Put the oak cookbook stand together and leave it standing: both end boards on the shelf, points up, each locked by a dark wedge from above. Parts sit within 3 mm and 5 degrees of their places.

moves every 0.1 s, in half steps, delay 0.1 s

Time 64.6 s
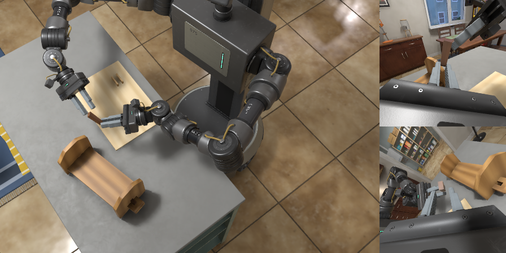C564 R413832424556537426423556470031e384805541 L422841418401511487492535593013e530808376

R514508485
R506504494
hold
hold
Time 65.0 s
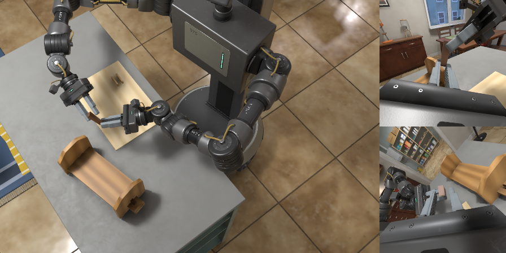C564 R416834420556537426423556469031e384806538 L422841418401511487492535593013e530808376

R500500500500500500470
hold
hold
hold
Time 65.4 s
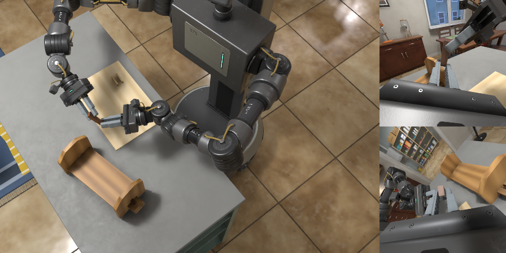C564 R416834420556537426423556469012e384806537 L422841418401511487492535593013e530808376

hold
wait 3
L500498500500500500523
hold
hold
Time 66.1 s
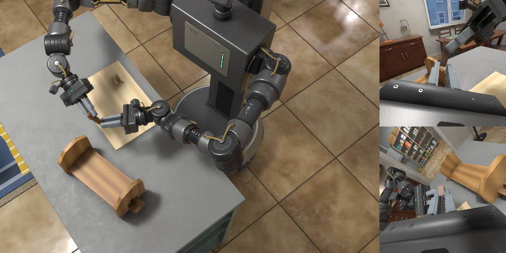C564 R416834420556537426423556469011e384806537 L422841418401511487491535593024e530808376

hold
L506500500
L515500501
R496498501501498502500 L534498501500500500534
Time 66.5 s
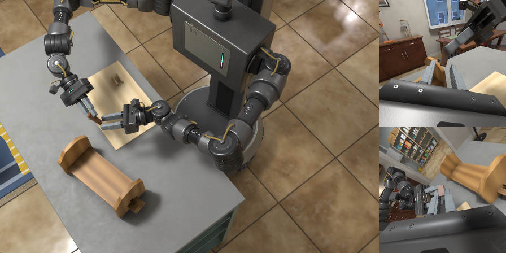C564 R416834420556537426423556469011e384806537 L422841418401511487492535593036e530808376

R489496504499496504500e502486499 L554494497
R468500506499488515500 L569494485
R439504508499476528500 L576496468e573508467
R412514502498466539500 L567498461e575508471
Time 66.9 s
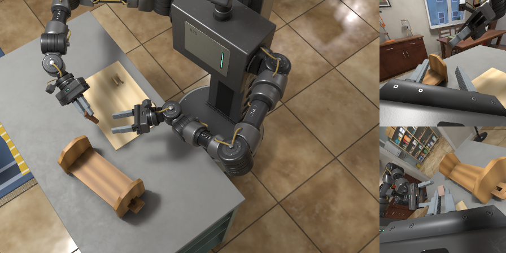C564 R411834421558540429421550464011e384804537 L434840416402511487492535593070e537809372

R396526491498460545500 L548500461e563506479
R399544475498456551500 L527502474e539504489
R411560456497456554500 L513502487e518502496
R442572441496458552500 Le504498499
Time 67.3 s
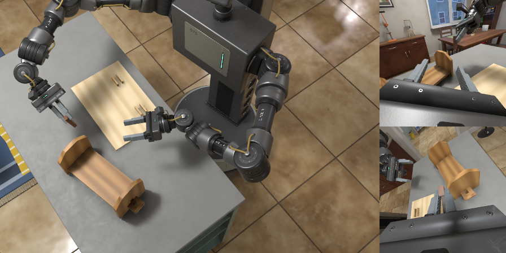C564 R391841418560559446423523440011e389793519 L443840409401511487492535593070e550810367

R474578437499462547500
R499574446499472536500
R512564460499484522500
R515550476498492511500
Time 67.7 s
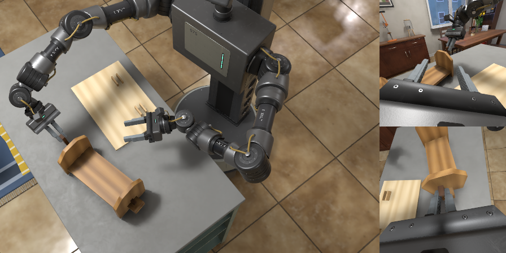C564 R386855407553574459436502423011e400796492 L443840409401511487492534593070e550809367

R511534488
R507518496500500500500
R504508499
hold
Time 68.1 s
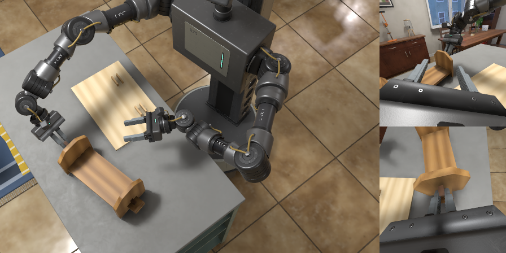C564 R388862405551576459438500422011e402800489 L443840409401511487492535593070e550809367

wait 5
R500500500
R500502500
R502506499
R504508499
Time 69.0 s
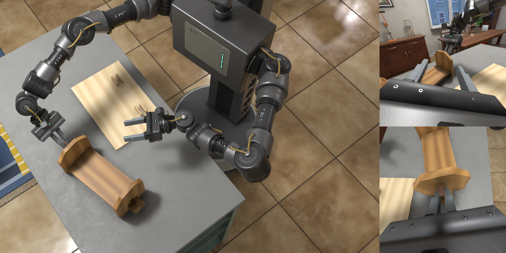C564 R388862404551576459438500422011e402800488 L443840409401511487492535593070e550809367

R503510497497500499500
R503510497
R502510499
R504510499
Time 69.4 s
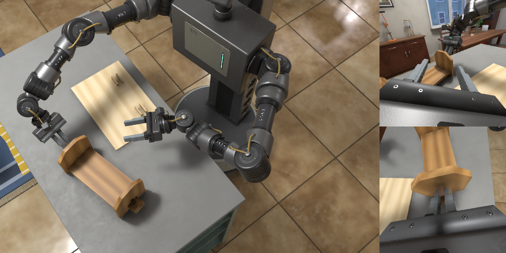C564 R389864404552575459438500422011e402802489 L443840409401511487492535593070e550809367

R504512499
R504512499
R502510499
R500510500
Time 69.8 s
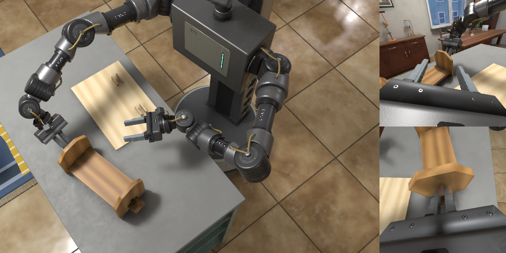C564 R389867404552575459438500422011e401803488 L443840409401511487492535593070e550809367

R500510500
R500512500
R502512499
R502512499
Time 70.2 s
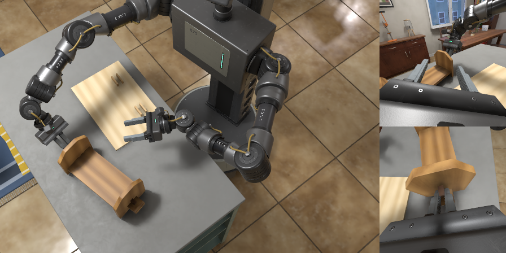C564 R389869404552575459438500422011e401804488 L443840409401511487492535593070e550809367

R500510500
R500510500
R500510500
R500512500
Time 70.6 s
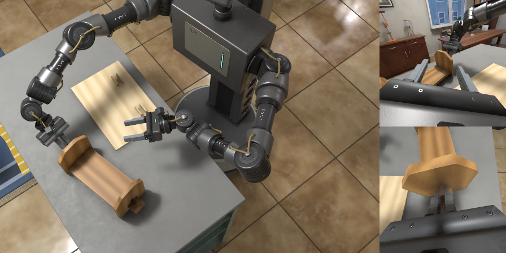C564 R390871404552575459438500422011e401806488 L443840409401511487492535593070e550809367

R500510500
R502510499
R502510499
R502508499
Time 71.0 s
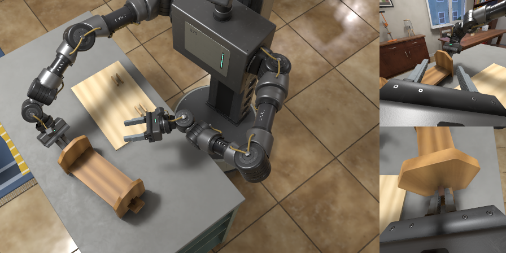C564 R390873403552575459438500422011e401807487 L443840409401511487492535593070e550809367

R500504500498500501510
R500502500498500501508
hold
hold
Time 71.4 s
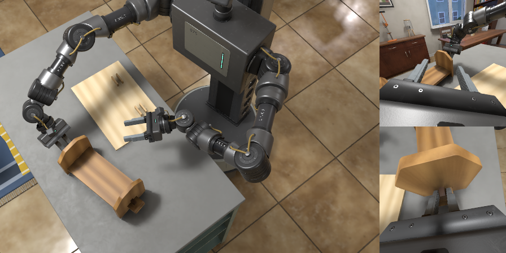C564 R390875403552575458438499422019e401808488 L443840409401511487492535593070e550809367

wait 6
R500498500
R500496500
R500494500
R500494500
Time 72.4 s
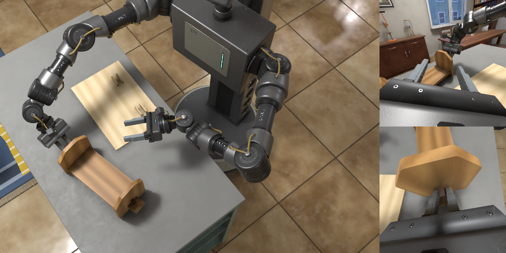C564 R390874403551575458438499422019e401808488 L443840409401511487492535593070e550809367

hold
hold
R501500502500500500481
hold
hold
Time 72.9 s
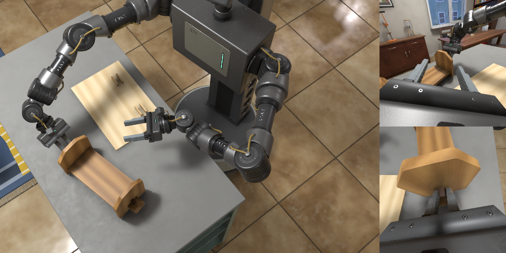C564 R390874403552575458438499422019e401807488 L443840409401511487492535593070e550809367

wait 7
R500502500
hold
hold
hold
hold
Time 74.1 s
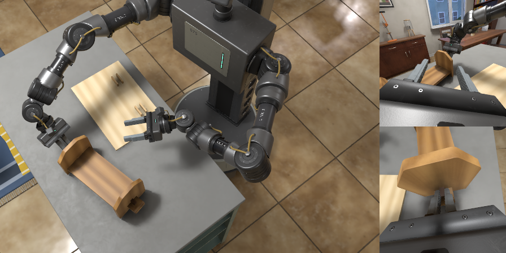C564 R390874403552575458438499422011e401808488 L443840409401511487492535593070e550809367

hold
hold
hold
hold
R500502500502500499519
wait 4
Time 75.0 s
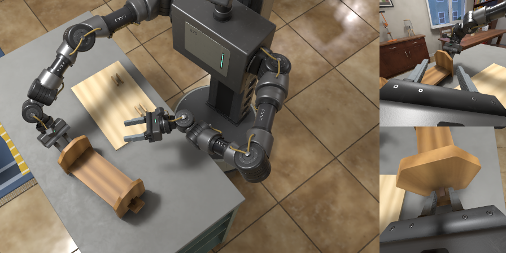C564 R390874403552575459438500422030e401808487 L443840409401511487492535593070e550809367

R497492503
R492482507498500501540
R484468514
R480454522
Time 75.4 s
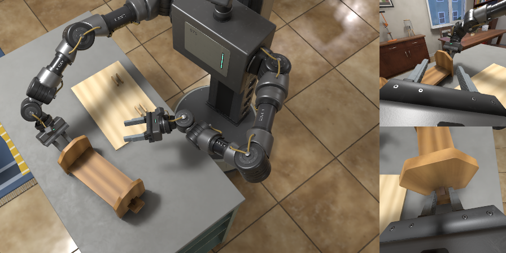C564 R388872404552575458438499422035e401807488 L443840409401511487492535593070e550809367

R477446537
R479446556
R484452571
R489460575
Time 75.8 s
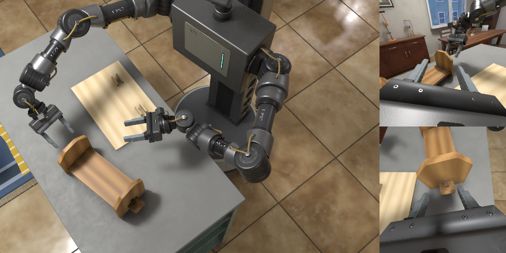C564 R384862411551575458438499422070e398798496 L443840409401511487492535593070e550809367

R496472563
R498482545
R501492521
R500498506 L499500498
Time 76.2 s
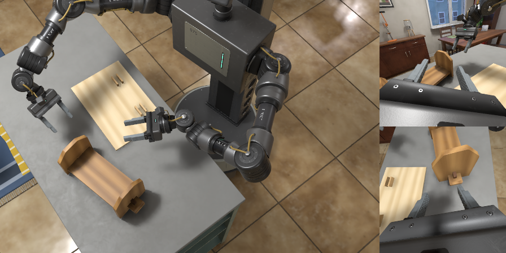C564 R383856425551575458437499422070e394790509 L443840409401511487492535593070e550809367

hold
hold
hold
hold
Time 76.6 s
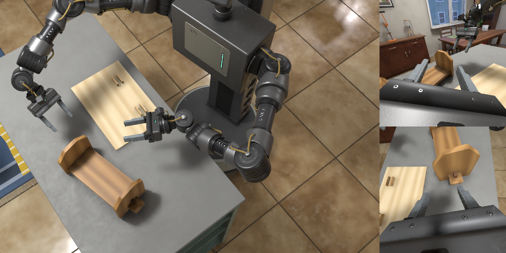C564 R383856425551575458438499422070e394789510 L443840409401511487492535593070e550809367

hold
hold
hold
hold
